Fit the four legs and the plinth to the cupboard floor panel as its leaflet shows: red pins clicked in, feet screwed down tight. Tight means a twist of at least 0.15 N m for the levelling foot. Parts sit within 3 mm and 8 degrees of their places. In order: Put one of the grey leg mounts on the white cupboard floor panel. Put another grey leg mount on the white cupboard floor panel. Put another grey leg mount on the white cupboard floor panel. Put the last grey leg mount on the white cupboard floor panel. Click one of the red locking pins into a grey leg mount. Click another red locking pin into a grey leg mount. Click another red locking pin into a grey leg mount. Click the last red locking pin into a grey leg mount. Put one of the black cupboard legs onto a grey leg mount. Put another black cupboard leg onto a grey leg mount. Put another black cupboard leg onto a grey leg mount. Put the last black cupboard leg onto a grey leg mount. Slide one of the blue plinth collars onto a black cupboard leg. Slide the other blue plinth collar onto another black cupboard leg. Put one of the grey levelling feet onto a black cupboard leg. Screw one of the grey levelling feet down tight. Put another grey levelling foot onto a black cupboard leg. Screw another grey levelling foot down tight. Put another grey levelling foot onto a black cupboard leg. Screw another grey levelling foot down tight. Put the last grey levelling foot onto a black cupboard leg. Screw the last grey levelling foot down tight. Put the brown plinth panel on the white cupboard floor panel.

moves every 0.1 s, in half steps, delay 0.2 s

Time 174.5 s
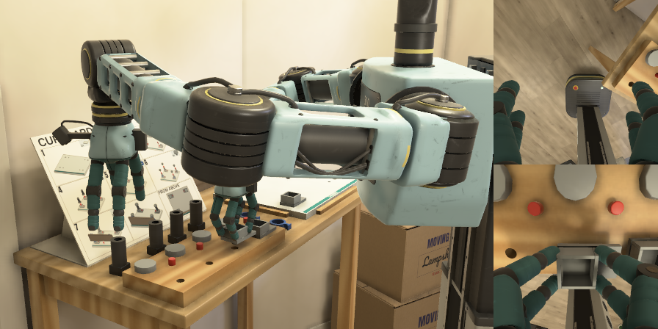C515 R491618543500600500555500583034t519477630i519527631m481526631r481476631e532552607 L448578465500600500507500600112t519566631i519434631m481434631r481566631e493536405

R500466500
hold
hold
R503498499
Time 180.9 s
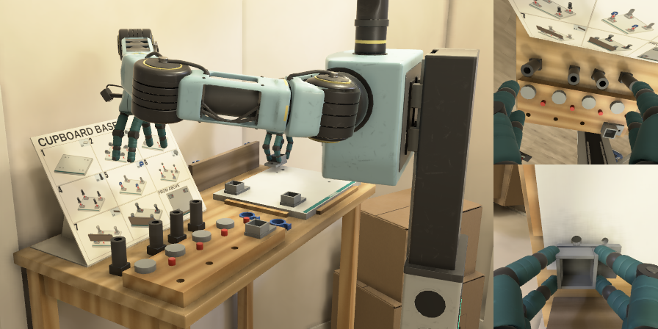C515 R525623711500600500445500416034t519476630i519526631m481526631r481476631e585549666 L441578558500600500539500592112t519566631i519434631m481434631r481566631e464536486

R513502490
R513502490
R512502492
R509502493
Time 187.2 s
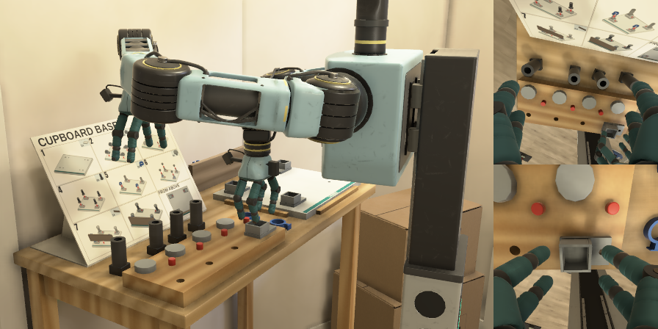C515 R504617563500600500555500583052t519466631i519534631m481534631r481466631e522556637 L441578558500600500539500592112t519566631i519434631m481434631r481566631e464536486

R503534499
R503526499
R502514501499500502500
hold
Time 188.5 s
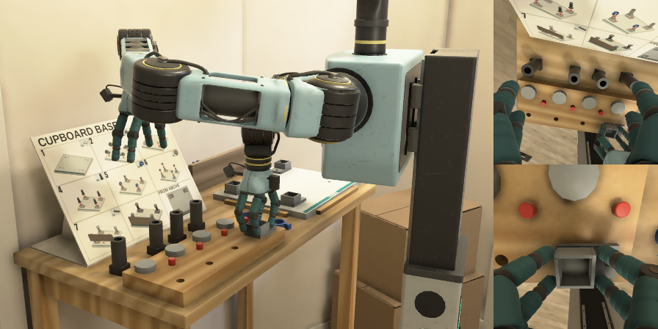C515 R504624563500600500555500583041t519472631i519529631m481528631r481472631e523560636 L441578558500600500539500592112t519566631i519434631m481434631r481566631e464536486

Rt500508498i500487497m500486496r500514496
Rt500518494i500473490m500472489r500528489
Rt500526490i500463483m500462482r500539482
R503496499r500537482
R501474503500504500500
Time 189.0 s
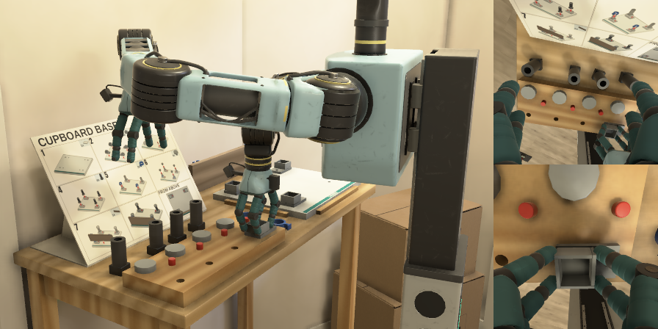C515 R504624563500600500555500583035t519474630i519526631m481526631r481474631e523560636 L441578558500600500539500592112t519566631i519434631m481434631r481566631e464536486

R502448511500510500500i500464482
R501430541500534500500
R500430577500558500500
R502446617500580500500
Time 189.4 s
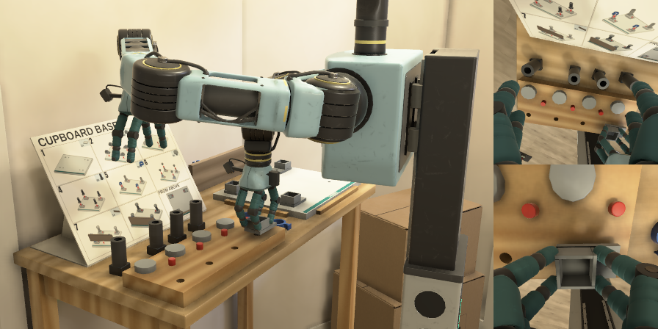C515 R504620563500600500557500582034t519475630i519525631m481525631r481475630e523558637 L441578558500600500539500592112t519566631i519434631m481434631r481566631e464536486

R507464642500590500500
R514482658501596498500
R521492661501596498500
R530498660501598498500e651478569
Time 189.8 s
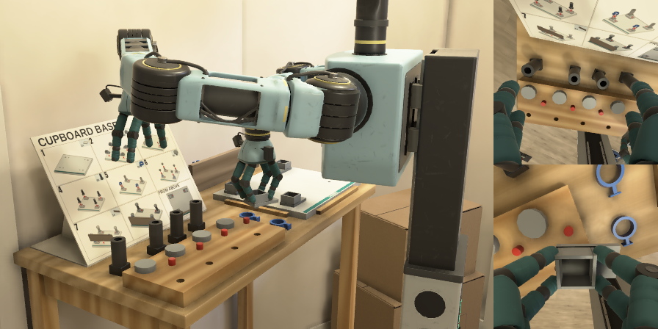C515 R504610580499600500585501552034t519475630i519525631m481525631r481475630e535554651 L440578558500600500539500592112t519566631i519434631m481434631r481566631e464536486

R537498658503598499500
R545498655503598499500
R552498653503598499500
R562498651501598498500
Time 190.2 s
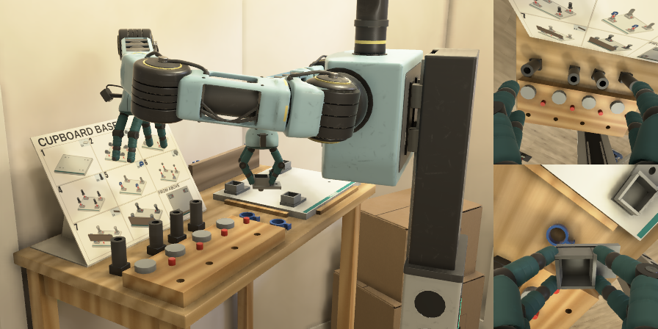C515 R508609609499600499600501496034t519475630i519525631m481525631r481475630e562550664 L441578558500600500539500592112t519566631i519434631m481434631r481566631e464536486

R572498646501598498500
R580498643503596499500
R586498637503596499500
R595498631501598498500
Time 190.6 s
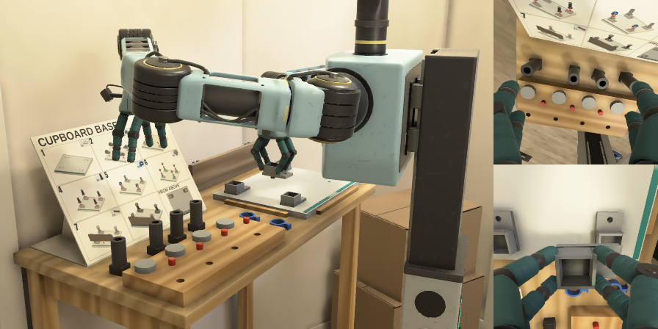C515 R518609635499600499580500440034t519475630i519525631m481525631r481475630e589547666 L441578558500600500539500592112t519566631i519434631m481434631r481566631e464536486

R601496627501598498500e600482453
R609498622501598498500e591488447
R614500615501596498500
R616510605501594498500
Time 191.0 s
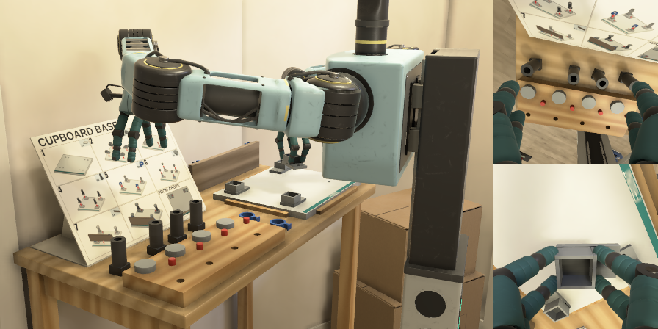C515 R534609659499600499534499406034t519475630i519525631m481525631r481475630e610543658 L441578558500600500539500592112t519566631i519434631m481434631r481566631e464536486

R609520594501590498500
R591540574503580497500e535496471
R571556554503568497500
R544560530503548499500
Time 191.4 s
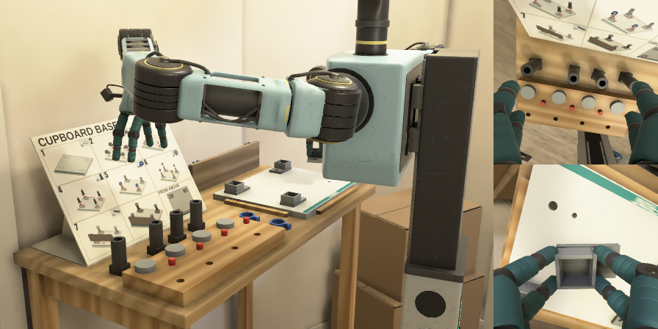C515 R553610678499600499477499403034t519475630i519525631m481525631r481475630e623540649 L441578558500600500539500592112t519566631i519434631m481434631r481566631e464536486

R521556512501530498500
R508536501
hold
hold
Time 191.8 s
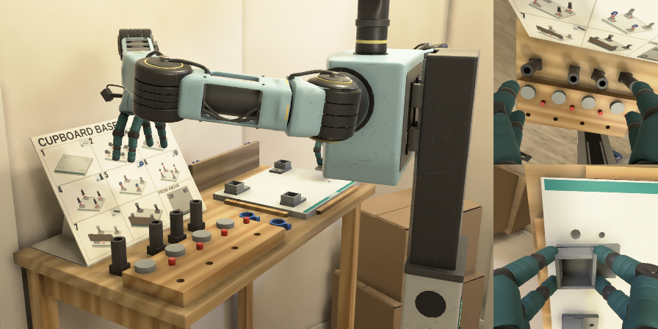C515 R563620686500600499447499415034t519475630i519525631m481525631r481475630e625541648 L441578558500600500539500592112t519566631i519434631m481434631r481566631e464536486

R501498496502500501500
hold
R501498498
hold
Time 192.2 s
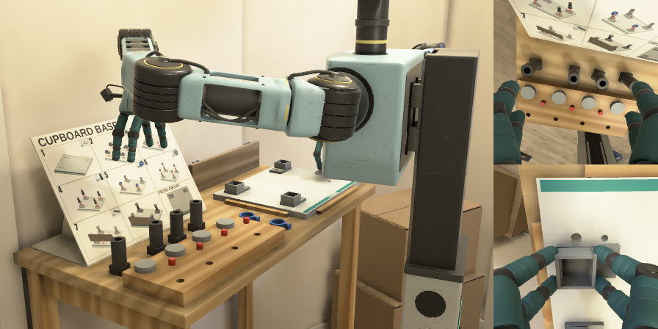C515 R563623686500600500445500417034t519475630i519525631m481525631r481475630e624541648 L441578558500600500539500592112t519566631i519434631m481434631r481566631e464536486

hold
hold
R500496496
hold
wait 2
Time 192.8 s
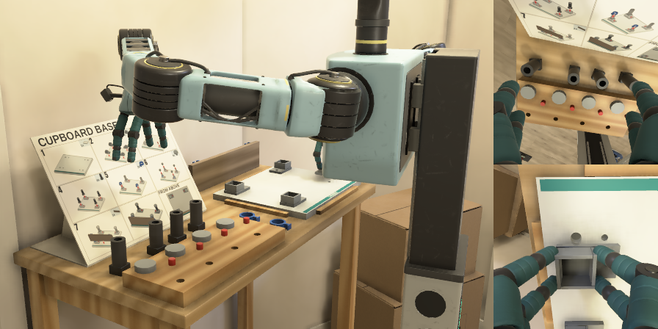C515 R563622686500600500445500417034t519475630i519525631m481525631r481475630e624541648 L441578558500600500539500592112t519566631i519434631m481434631r481566631e464536486

Rt500523492r500536483
R506500496
R509500493
R513502490
R513502490497500501500
R513502490
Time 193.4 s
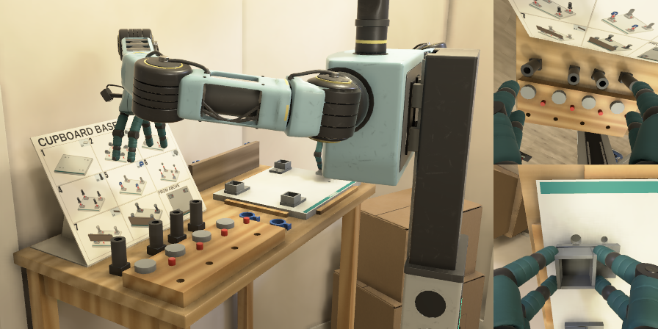C515 R564623685500600500445500417034t519475630i519525631m481525631r481475630e625540648 L441578558500600500539500592112t519566631i519434631m481434631r481566631e464536486

R513500490
R513502490
R513502490
R512504492
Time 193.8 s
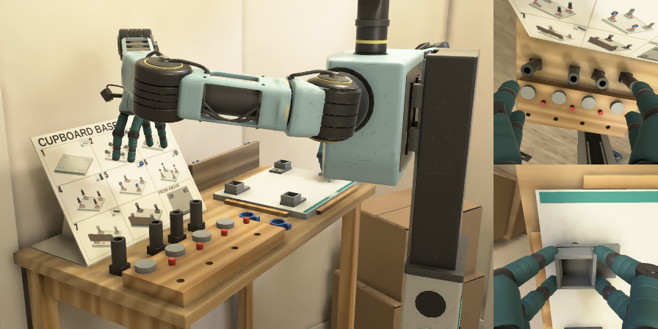C515 R566623684499600499445499417034t519475630i519525631m481525631r481475630e626540646 L441578558500600500539500592112t519566631i519434631m481434631r481566631e464536486

R509504493
R506506496
R503508497
R501510496
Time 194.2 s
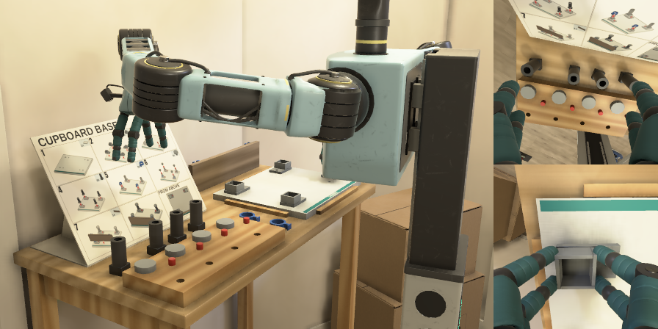C515 R567624683500600499445499417034t519475630i519525631m481525631r481475630e627539645 L441578558500600500539500592112t519566631i519434631m481434631r481566631e464536486

R501512496
R501512498
R501512498
R501508498
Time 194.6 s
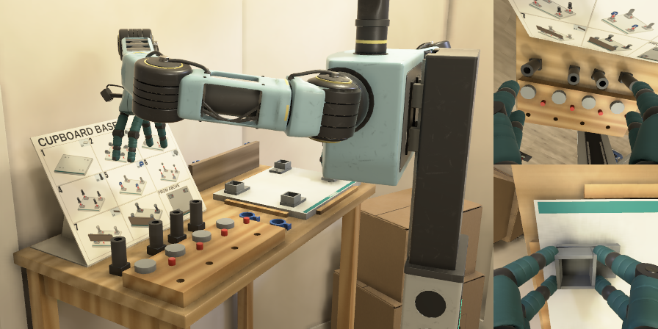C515 R568626683500600499445499417034t519475630i519525631m481525631r481475630e627539646 L441578558500600500539500592112t519566631i519434631m481434631r481566631e464536486

hold
R501502496
hold
hold
R501500498t500514496i500477491m500476491r500523492
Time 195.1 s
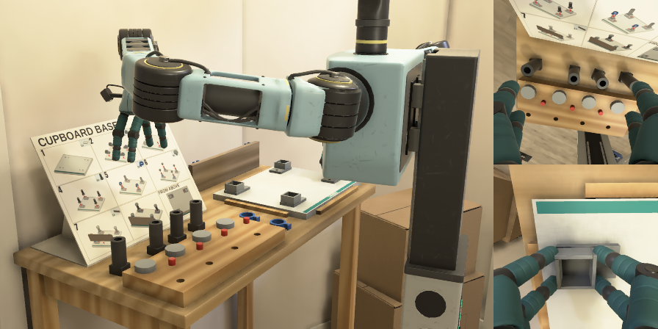C515 R567628683499600499445499417034t519475630i519525631m481525631r481475630e626540646 L441578558500600500539500592112t519566631i519434631m481434631r481566631e464536486

R501498498t500502499i500496499m500496499r500504499
Rt500498500i500502500m500502500r500498500
Rt500496500i500503500m500504500r500496500
R501496496i500503500
R501490496
R501470496i500502500m500502500r500498500e507504492
R496446494500494500500t500499501i500502500r500498500e514502486
R475428482500470500500t500498501e510502491
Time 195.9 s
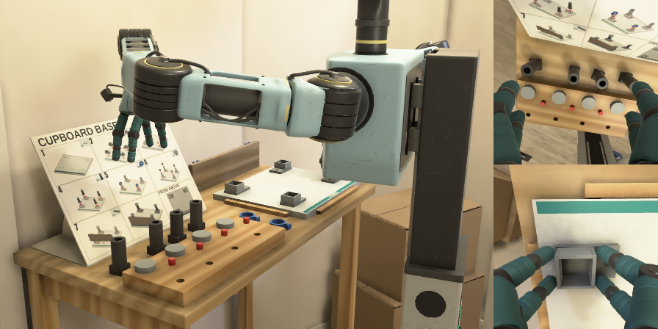C515 R567627683500600499445499417042t519471630i519529631m481529631r481471631e626539646 L441578558500600500539500592112t519566631i519434631m481434631r481566631e464536486

R453424467500442500500m500501500
R426436448500420500500
R410454433500410500500
R402474421498406499500
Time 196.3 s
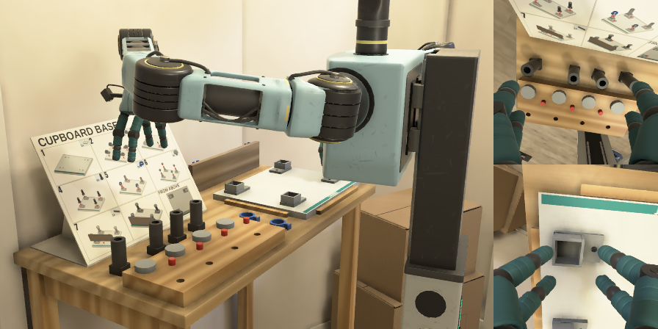C515 R564616680499600499458499409045t519469631i519531631m481530631r481469631e628540644 L441578558500600500539500592112t519566631i519434631m481434631r481566631e464536486

R402484415498406499500
R406490410497406501500
R410492407499406502500
R415494405499406502500
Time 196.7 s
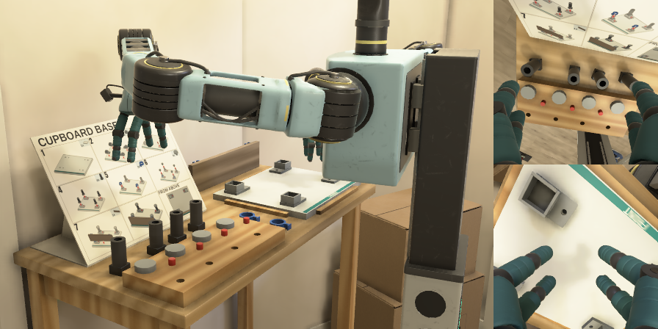C515 R547610668501600499513499401045t519469631i519531631m481531631r481469631e620540652 L441578558500600500539500592112t519566631i519434631m481434631r481566631e464536486

R419494400499406502500
R422494397499408502500
R426494392499408502500
R431494390499408502500
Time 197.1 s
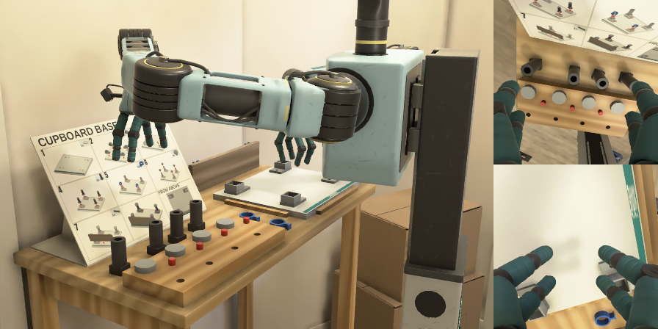C515 R531609652501600499565498424046t519469631i519531631m481531631r481469631e606543660 L441578558500600500539500592112t519566631i519434631m481434631r481566631e464536486

R436494387497408501500e382520521
R442494383497408501500e377510512
R447494383499408502500e371512499
R452494381499408502500e373512491
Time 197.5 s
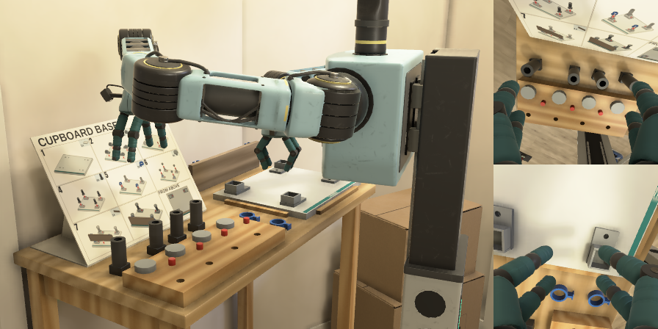C515 R519609633502600500596498471046t519469631i519531631m481531631r481469631e586548666 L441578558500600500539500592112t519566631i519434631m481434631r481566631e464536486

R457494378497408501500e369510477
R462496376497408501500e371508467
R469498374499408502500e374508455
R474506374499408504500e382514445
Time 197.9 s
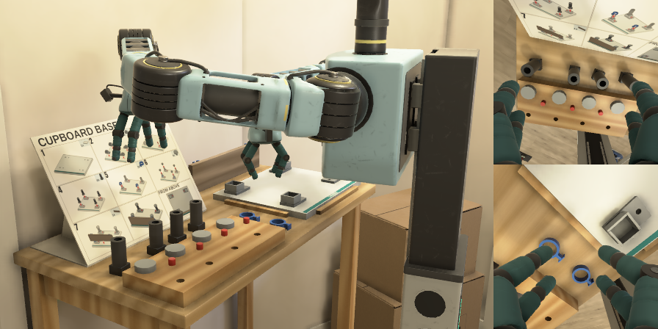C515 R509608612502600500596498528046t519469631i519531631m481531631r481469631e563550665 L441578558500600500539500592112t519566631i519434631m481434631r481566631e464536486

R479516378497410503500
R484536397497416501500
R490550421497426501500
R495558453497448501500
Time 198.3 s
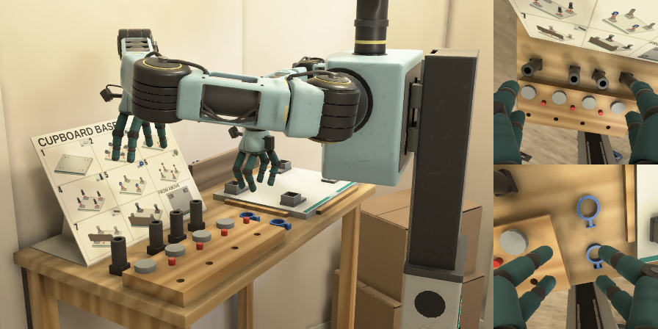C515 R504609590501600501566499575046t519469631i519531631m481531631r481469631e541552656 L441578558500600500539500592112t519566631i519434631m481434631r481566631e464536486

R500554478497468501500
R502536494499484502500
hold
hold
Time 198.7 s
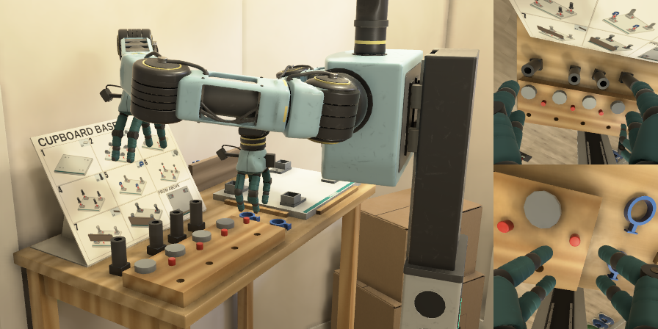C515 R502618579501600500534499594046t519469631i519531631m481531631r481469631e533556648 L441578558500600500539500592112t519566631i519434631m481434631r481566631e464536486

hold
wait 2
R502500501
hold
R502500501
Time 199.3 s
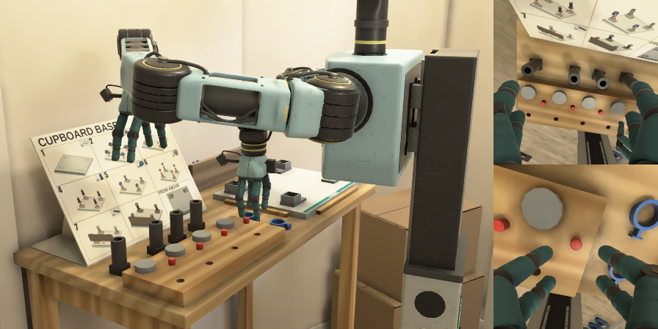C515 R502620579500600500531500595046t519469631i519531631m481531631r481469631e533557648 L441578558500600500539500592112t519566631i519434631m481434631r481566631e464536486

R502500501
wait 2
R504504500t500511500i500489500m500489500r500511500
R504508500499502502500t500506499i500491499m500491499r500509499
R504514500t500503500i500497500m500497500r500503500
R502516501t500504500i500496500m500496500r500504500
R502520501t500503501i500497501m500497501r500503501
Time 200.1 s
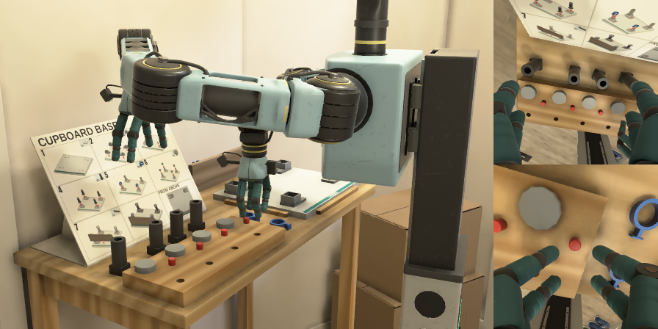C515 R503621579500600500532500595032t519476630i519524630m481524630r481476630e533558648 L441578558500600500539500592112t519566631i519434631m481434631r481566631e464536486

R503522499t500504501
R503520499t500505499i500492498m500492498r500508498
R503516499t500514495i500479492m500479492r500520492
Rt500501500i500500501m500500501r500500501
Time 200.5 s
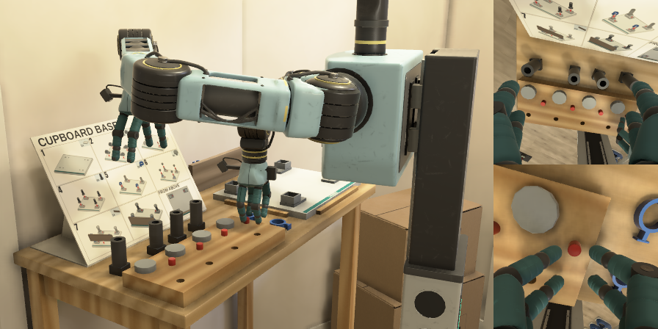C515 R503625579500600500532500595026t519479631i519521631m481521631r481479631e534559648 L441578558500600500539500592112t519566631i519434631m481434631r481566631e464536486

Rt500497501i500505502m500505502r500495502
Rt500494502i500509503
hold
Ri500502500
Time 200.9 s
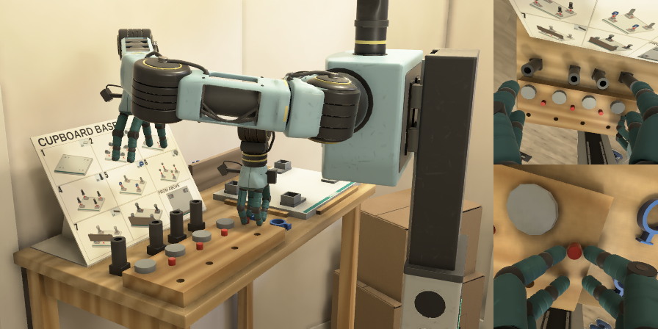C515 R503626579499600500532500595019t519482631i519517631m481516630r481483630e534560648 L441578558500600500539500592112t519566631i519434631m481434631r481566631e464536486

Rt500505500i500495500m500495500r500504500
Rt500505500i500495500m500495500
Rt500505500i500495500m500495500r500505500
Rt500505500i500495500m500495500r500505500
Rt500505500i500495500m500495500r500504500
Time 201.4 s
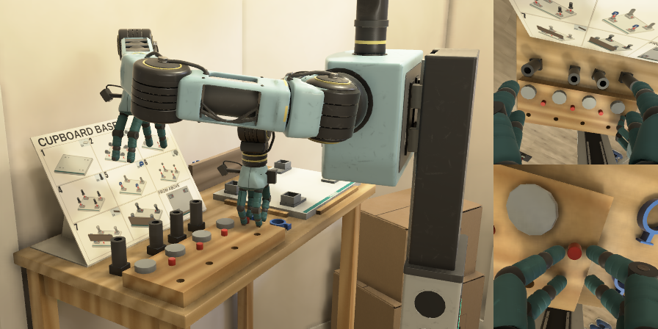C515 R503626579499600500532500595018t519483631i519517631m481516631r481483631e534560648 L441578558500600500539500592112t519566631i519434631m481434631r481566631e464536486

Rt500505500i500495500m500495500r500505500
Rt500499500i500500499m500495500r500505500
Ri500500499m500495500
Rm500495500r500505500
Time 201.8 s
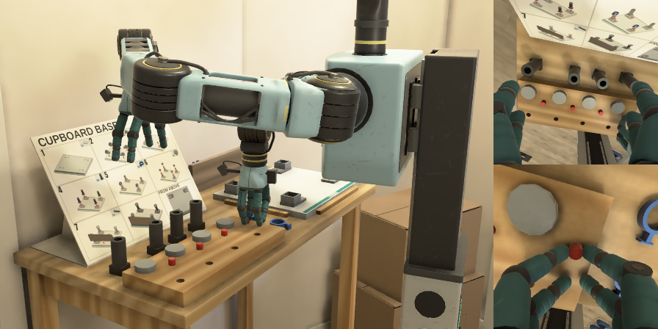C515 R503626579499600500532500595011t519487632i519514632m481511631r481488631e534560648 L441578558500600500539500592112t519566631i519434631m481434631r481566631e464536486

Rm500496500r500505500
Rt500502499i500499499m500499499r500501499
Rt500511496i500485494m500486493r500513493
Rt500520490i500472485m500474482r500526483
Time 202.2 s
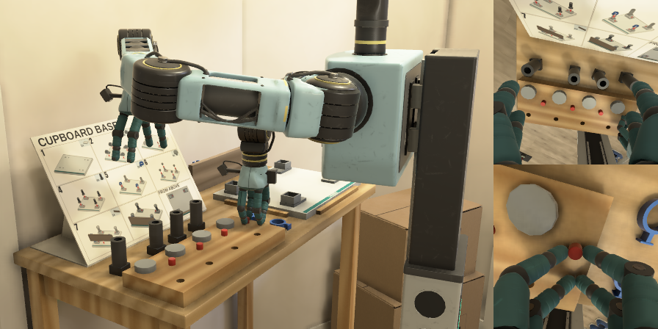C515 R503626579499600500532500595013t519485631i519515631m481507631r481492631e534560648 L441578558500600500539500592112t519566631i519434631m481434631r481566631e464536486

Rt500524487i500465478m500467475r500533476
R503496499
R502474501m500469477r500531477
R502446505500502500500
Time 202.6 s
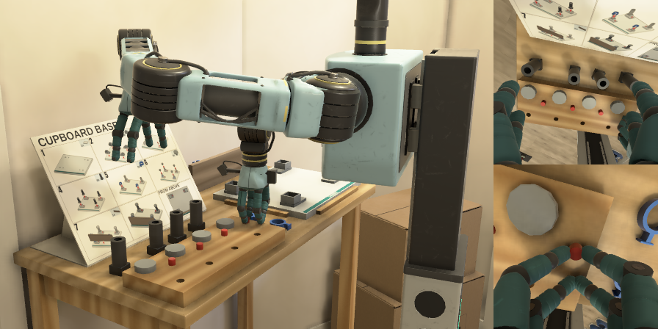C515 R503626579499600500532500595008t519488630i519513630m481504630r481494630e534560648 L441578558500600500539500592112t519566631i519434631m481434631r481566631e464536486

R504420527500518500500
R507412559500538500500
R513422599500556500500
R522444631501564498500
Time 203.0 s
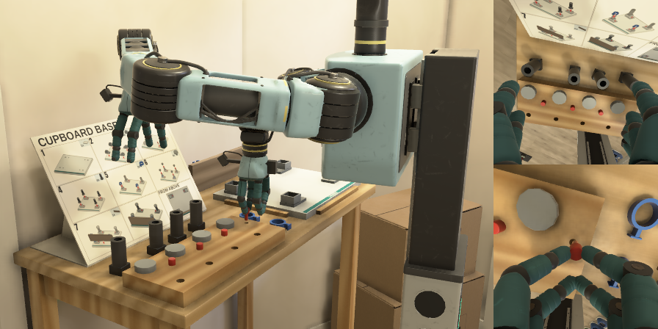C515 R503619581499600500535501594008t519489630i519512630m481504630r481495630e535557650 L441578558500600500539500592112t519566631i519434631m481434631r481566631e464536486

R533468652499568497500
R542484658501570498500
R553494656501572498500
R564500651503572499500
